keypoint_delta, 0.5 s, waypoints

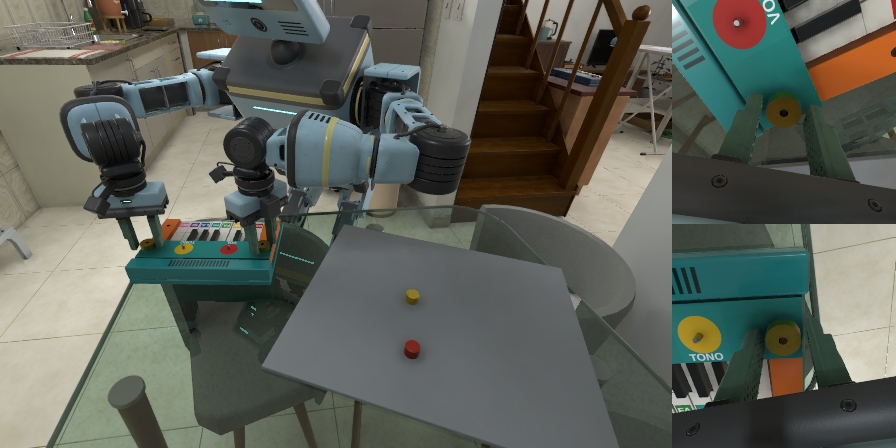R -369 419 557, 0 100 0, -98 0 -18, 36. L -137 416 558, 0 100 0, 62 0 79, 35. Base. Camera 479, 1 55 83, 100 -2 0

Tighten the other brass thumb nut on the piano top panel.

R499500500463500543541500457 L500500500442500507557500493 B500500500
